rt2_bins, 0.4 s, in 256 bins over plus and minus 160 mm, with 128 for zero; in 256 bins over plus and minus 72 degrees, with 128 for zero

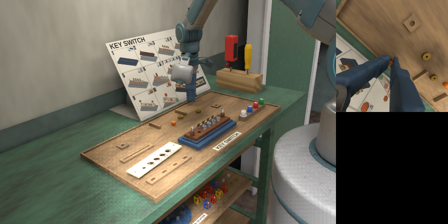R 698 -4 35, 0 0 -100, -80 60 0, 7. Camera -243 485 442, 85 -35 -40, -41 -91 -6

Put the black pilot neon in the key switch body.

0 74 151 147 129 129 156 242
